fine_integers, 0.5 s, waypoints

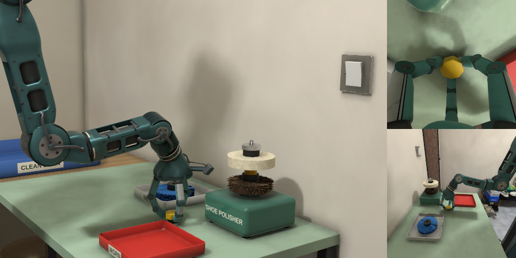R 428 180 24, 0 0 -100, -69 -72 0, 35, tips 0 -26 151, 24 14 152, -21 12 151. Base. Camera 305 -1165 479, 13 98 -17, 99 -13 1
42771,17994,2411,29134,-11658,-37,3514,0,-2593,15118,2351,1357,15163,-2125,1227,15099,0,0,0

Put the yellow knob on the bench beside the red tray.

42740,17980,2326,29140,-11662,-38,4789,0,-3378,15142,3026,1758,15187,-2879,1616,15119,-3,0,5
